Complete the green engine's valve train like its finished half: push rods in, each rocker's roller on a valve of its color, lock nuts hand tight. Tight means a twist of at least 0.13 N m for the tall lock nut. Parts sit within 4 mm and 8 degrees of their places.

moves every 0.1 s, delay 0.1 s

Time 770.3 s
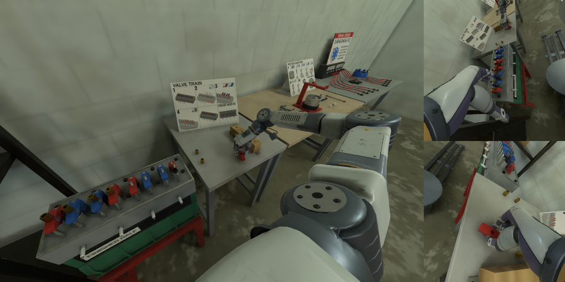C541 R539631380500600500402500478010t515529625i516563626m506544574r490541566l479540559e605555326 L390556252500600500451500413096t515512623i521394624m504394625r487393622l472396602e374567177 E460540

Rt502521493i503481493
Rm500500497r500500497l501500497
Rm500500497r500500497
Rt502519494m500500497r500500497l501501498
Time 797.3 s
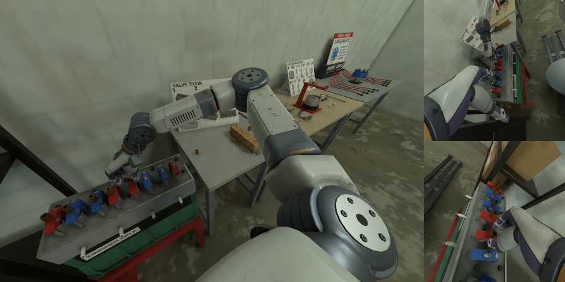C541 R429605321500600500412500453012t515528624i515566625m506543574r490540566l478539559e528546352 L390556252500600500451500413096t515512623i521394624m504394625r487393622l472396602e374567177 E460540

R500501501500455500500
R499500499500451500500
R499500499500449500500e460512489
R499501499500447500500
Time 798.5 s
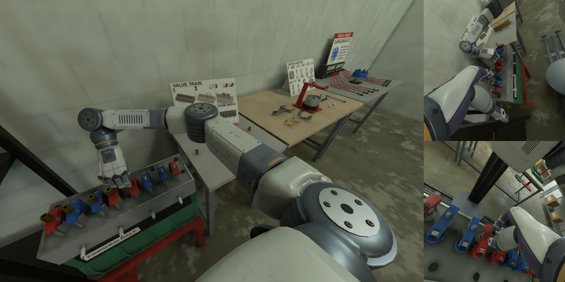C541 R430605321500600499547500411007t515529624i515560626m506543574r490540566l478539559e494556339 L390556252500600500451500413096t515512623i521394624m504394625r487393622l472396602e374567177 E460540

Rt501511497i502490496m500500498r500500498l501500498
Rt502517495i503485493m500500497r500500497
R500500501500503500500i503483493m500500497l501500497
R500500500500513500500m500500497r500500497e510498507
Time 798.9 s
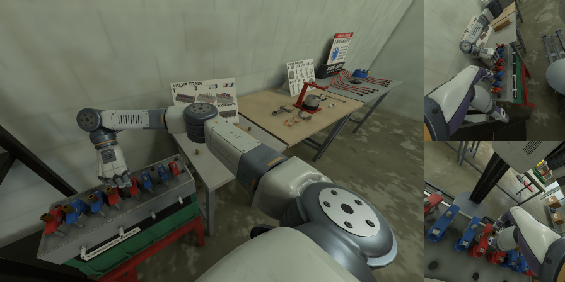C541 R430606321500600500546500411004t515532624i516559625m506543572r490540564l479539557e494556339 L390556252500600500451500413096t515512623i521394624m504394625r487393622l472396602e374567177 E460540

R500500500500526500500m500500497r500500497l500500498
R500500501500540500500i502484494m500500497r500500497l500500498
R500500501500549500500m500500497r500500497l500500498e545500522
R500500501500552500500
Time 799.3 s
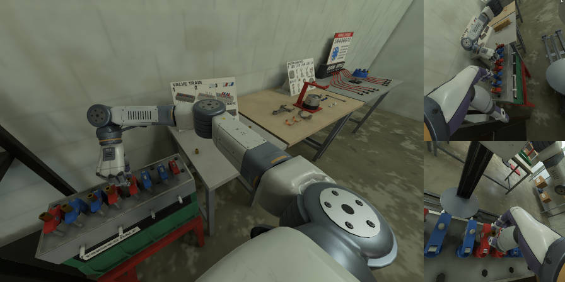C541 R429605321501600501494501400004t514532624i516559625m506544568r490540560l479540554e507556346 L390555252500600500451500413096t515512623i521394624m504394625r487393622l472396602e374567177 E460540

R500500501500554501500m500500497r500501497l500501498
R500500501500554501500e547489514
R501500501500551501500m500500497l500501498e539476509
R501500500499545501500m500501498r499501498e527469504
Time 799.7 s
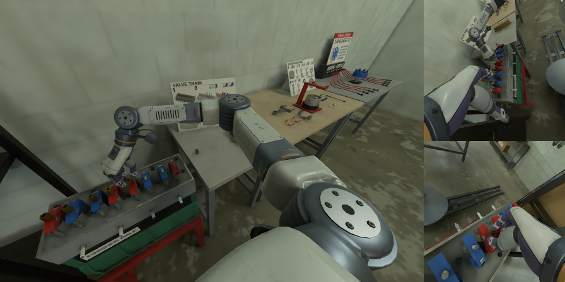C541 R429606322501600501433501426004t514532624i516559625m506544565r491541558l479540552e525551352 L390556252500600500451500413096t515512623i521394624m504394625r487393622l472396602e374567176 E460540

R501500500499540501500
R501500500500537501500
R501500500501536500500
R501500499500535500500e499484497
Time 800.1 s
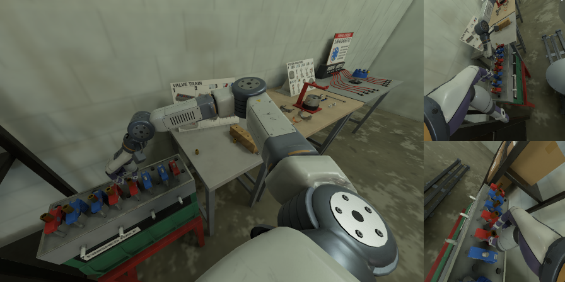C541 R429606322500600500403500475004t514532624i516559625m506545564r490542556l478541551e529539351 L390556252500600500451500413096t515512623i521394624m504394625r487393622l472396602e374567177 E460540

R501500499500536500500
R501500500501539500500t505515496m500500499r500502500l500501500
R501500499501541500500
R500500499501545500500
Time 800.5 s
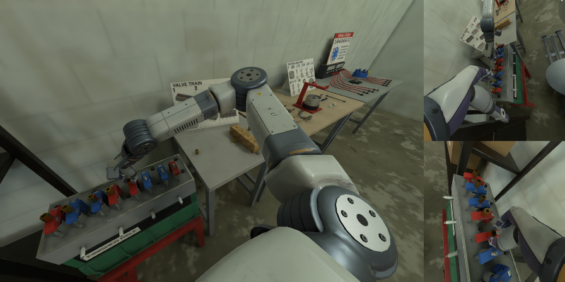C541 R430605322500600499404500529004t514533624i516559625m506545563r490543556l478541551e525536350 L390556252500600500451500413096t515512623i521394624m504394625r487393622l472396602e374567177 E460540

R500500499501550500500
R500500499501553499500e454497484
R500501498501554499500
R500500498501554499500e453502479
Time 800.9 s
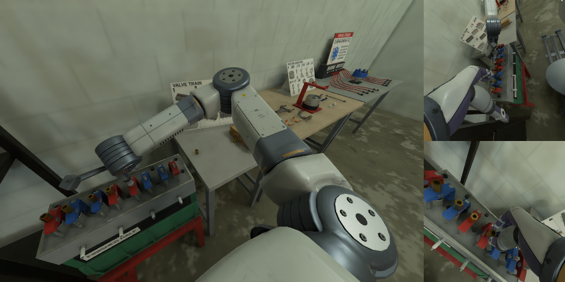C541 R430605322500600499448501586004t515533624i516559625m507545563r490543556l478542551e508536344 L390556252500600500451500413096t515512623i521394624m504394625r487393622l472396602e374567177 E460540

R500500499500553499500
R499500499501553499500i503485494e461507478
R499501498501553499500e463498474
R499501498501546499500e471486474
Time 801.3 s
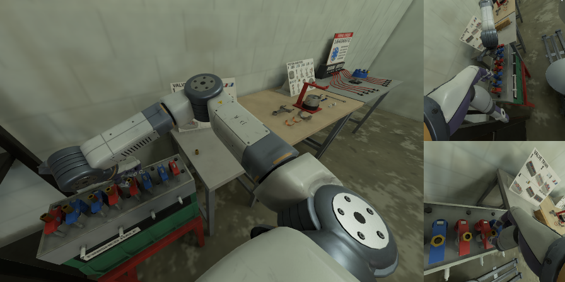C541 R430606322500600499524501597004t514533624i516559625m507545563r490543556l478542551e492537335 L390556252500600500451500413096t515512623i521394624m504394625r487393622l472396602e374567177 E460540

R499500499500535499500t504513496i502485495e479486479
R499500499500522499500t502506498i501493498
R499500500500508500500t500499500i499500500
R499500500500493500500t500497500i500502500
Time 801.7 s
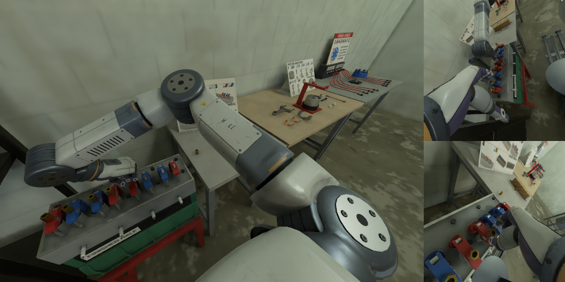C541 R430606322500600500563500578005t514533624i517560626m507545563r490543556l478542551e487534330 L390556252500600500451500413096t515512623i521394624m504394625r487393622l472396602e374567177 E460540

R499500500500480500500t500496500i500503499
R500500499500467500500
R500500500500456500500i500501500e522485512
R501500500500450500500
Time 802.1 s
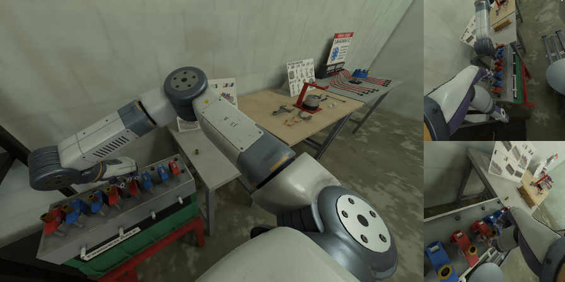C541 R430606322500600500532500595010t514529624i516564625m506545563r490543556l478542551e493530334 L390556252500600500451500413096t515512623i521394624m504394625r487393622l472396602e374567177 E460540

R501499500500449500500
R500500500500449500500e538493520
R500500500500448500500
R500500500500448501500i499501500m500499505r500498504l501498502e544501520
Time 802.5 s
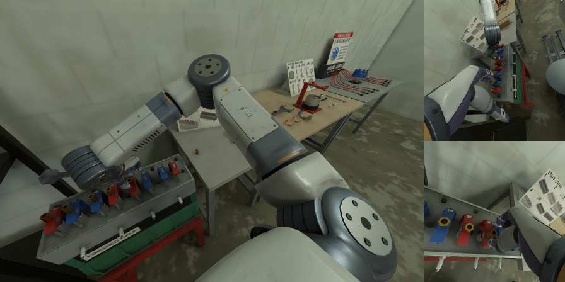C541 R430606321501600500449500586010t514529624i516564625m506545563r490543556l478542551e508527342 L390556252500600500451500413096t515512623i521394624m504394625r487393622l472396602e374567177 E460540

R501500500499449501500t501499501m500498507r500499504l500499503
R500500500499451501500i499501500m500499506r500500504e539505514
R500500501500455500500m500500504r500500503l500500502e529501508
R500500501500459500500e521496504
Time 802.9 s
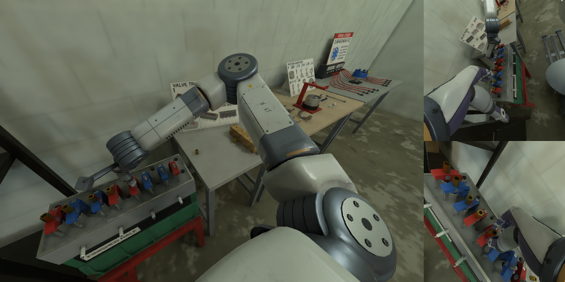C541 R430606321501600501405501531011t515528625i515565626m507543570r490542561l478541554e523528347 L390556252500600500451500413096t515512623i521394624m504394625r487393622l472396602e374567177 E460540

R499499501499464500500m500500502r500500502l500500502
R499499501499468501500m500500502r500500502
R499500502499470501500m500500502l500500502
R499501501499468501500m500500502e508542512
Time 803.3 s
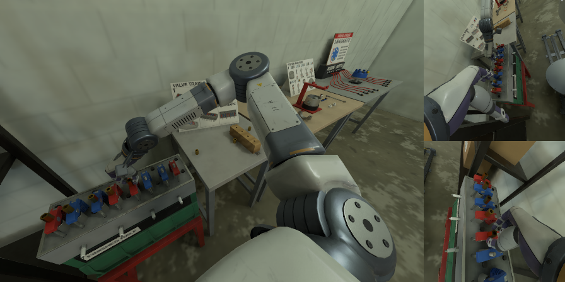C541 R430606321500600500402500483011t515528625i515565625m507543572r490542564l478540557e528531349 L390556252500600500451500413096t515512623i521394624m504394625r487393622l472396602e374567177 E460540

R499500501500466500500r500499501l501500502e504557512
R501501501500464500500m500501502e496557507
R500501501500459500500r500499501
R500501500500453500500r500499501l500499501
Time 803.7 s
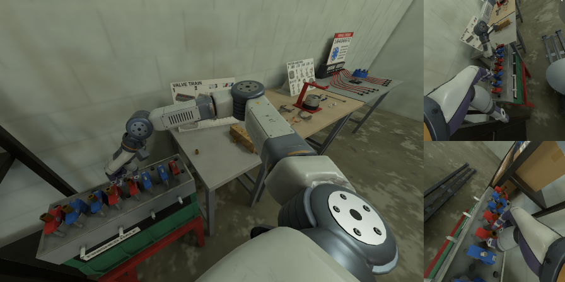C541 R430606321500600500419500441012t515528625i515565625m507543574r490541565l479540558e526552352 L390556252500600500451500413096t515512623i521394624m504394625r487393622l472396602e374567176 E460540

R499500499500450500500
R499500499500448500500r500499501
R499500500500447500500r500500501e451505482
R499500500501448500500t500505500i500496500e451493480 Le500501501
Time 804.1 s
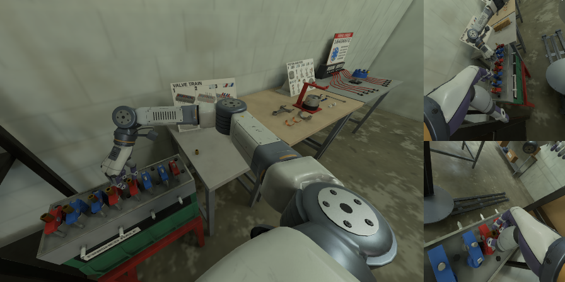C541 R430606321500600499479499402012t515528625i515565625m507544574r490540566l478539559e509559347 L390556252500600500451500413096t515512623i521394624m504394625r487393622l472396602e374567176 E460540

R500501499501457500500t500506500i500495500
R500500500501466499500t500506500i500495500
R500500501501478499500t500501499i501494500
R500500500502488499500i501494500e489494493
